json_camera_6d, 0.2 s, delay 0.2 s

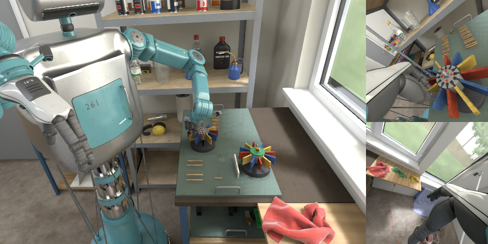R -210 49 428, 6 85 52, 81 26 -52, 96, tips 15 -12 123, 21 106 124, 4 106 125. L 43 59 1130, 3 84 54, 52 44 -73, 0, tips 15 -36 124, 16 -55 125, 6 -45 62. Base. Camera 1541, -6 -85 -52
{"right": {"position": [-0.210, 0.049, 0.428], "rotation": [0.581, -0.453, 0.677, 0.812, 0.265, -0.520], "gripper": 0.096, "thumb": [0.015, -0.012, 0.123], "index": [0.021, 0.106, 0.124], "middle": [0.004, 0.106, 0.125]}, "left": {"position": [0.043, 0.059, 1.130], "rotation": [0.856, -0.303, 0.420, 0.516, 0.445, -0.732], "gripper": 0.000, "thumb": [0.015, -0.036, 0.124], "index": [0.016, -0.055, 0.125], "middle": [0.006, -0.045, 0.062]}, "base": [0.000, 0.000, 0.000]}

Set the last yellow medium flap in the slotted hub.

{"right": {"position": [-0.210, 0.049, 0.428], "rotation": [0.581, -0.453, 0.677, 0.812, 0.265, -0.520], "gripper": 0.096, "thumb": [0.015, -0.012, 0.123], "index": [0.021, 0.106, 0.124], "middle": [0.004, 0.106, 0.125]}, "left": {"position": [0.043, 0.059, 1.130], "rotation": [0.856, -0.303, 0.419, 0.516, 0.444, -0.732], "gripper": 0.006, "thumb": [0.015, -0.031, 0.124], "index": [0.015, -0.061, 0.125], "middle": [0.006, -0.044, 0.065]}, "base": [0.000, 0.000, 0.000]}
